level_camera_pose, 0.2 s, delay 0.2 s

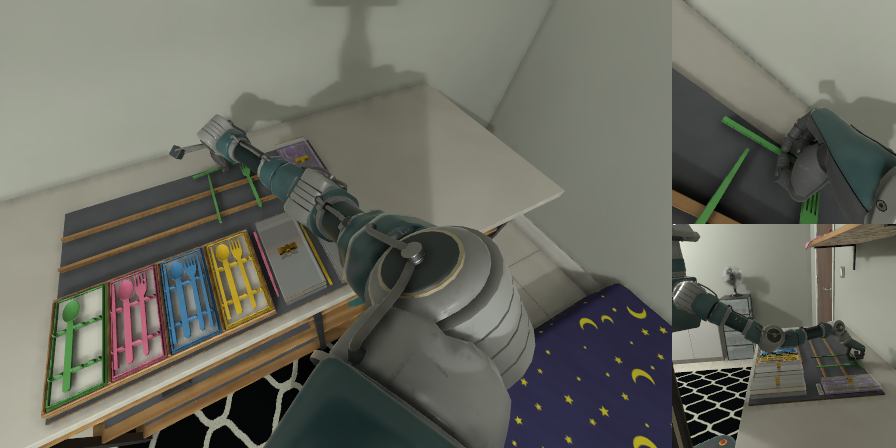R -345 600 630, -3 100 4, -48 -5 87, 0, tips 18 37 106, 19 54 108, 7 44 65, -10 40 59, -22 41 52. Base. Head -56 55. Camera 610, 0 82 57, 100 0 0
R414650407497600504452495587000t500500500i500500500m500500500r500500500l500500500 B500500500 E500500

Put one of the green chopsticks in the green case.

R414642407497600504452495587000t501504499i501497498r500501499 E501500
